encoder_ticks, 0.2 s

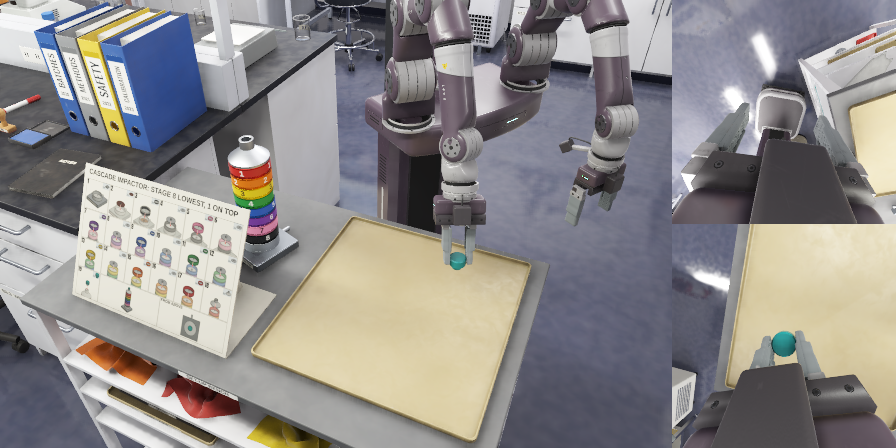R joints 18 5 48 99 -37 7 51, 436 -329 131, 33 -19 -93, -53 -85 -2, 32. L joints -22 28 30 85 0 36 22, 449 35 107, 0 0 -100, 0 -100 0, 94. Torso joints 714. Base. Camera 1050 -918 877, -70 36 -62, 49 87 -4
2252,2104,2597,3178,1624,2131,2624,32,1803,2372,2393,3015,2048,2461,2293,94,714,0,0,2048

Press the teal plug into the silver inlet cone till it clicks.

2317,2046,2552,3270,1657,2146,2593,24,1803,2372,2393,3015,2048,2460,2294,94,714,0,0,2048
